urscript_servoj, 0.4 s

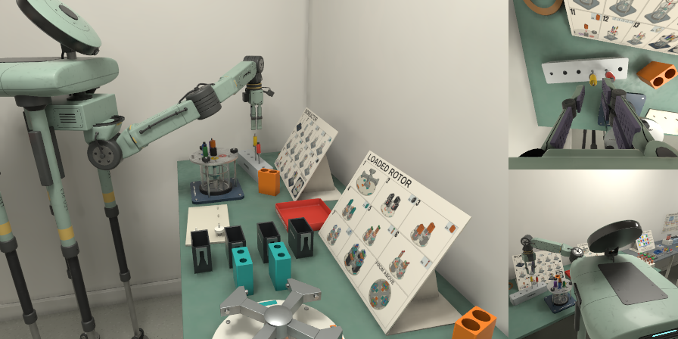R joints -9 114 -88 64 -69 102 50, 661 416 224, 0 0 -100, 43 -90 0, 29. Torso joints 618. Base. Camera 910 -1120 624, -15 92 -36, 99 15 -3
servoj([-0.1568, 1.9884, -1.5360, 1.1206, -1.1997, 1.7814, 0.8758])
rq_move(194)
set_torso([0.618])
set_base([0.000, 0.000, 0.0000])

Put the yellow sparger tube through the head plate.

servoj([-0.1476, 1.9772, -1.5407, 1.1449, -1.2068, 1.7636, 0.8854])
set_base([0.000, 0.000, -0.0001])
